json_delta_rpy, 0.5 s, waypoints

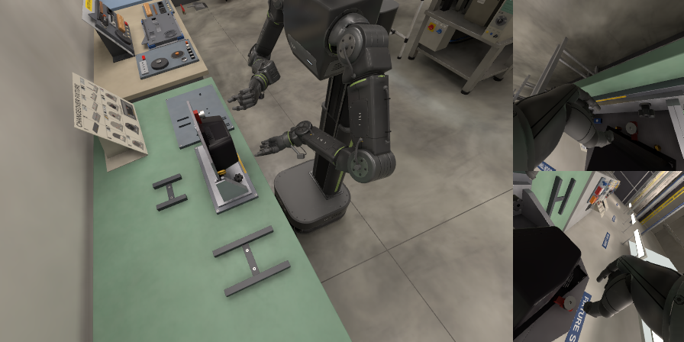R 403 42 1177, 100 0 0, 0 99 12, 26, tips 13 13 104, 12 66 105, 6 36 62, -8 34 55, -18 33 50. L 363 113 962, 100 0 8, -6 57 82, 26, tips 13 -13 104, 13 -66 105, 5 -37 62, -8 -34 55, -18 -33 50. Base. Camera 522 691 1701, -13 -56 -82, -92 38 -11

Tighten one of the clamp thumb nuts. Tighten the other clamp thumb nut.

{"done": true}
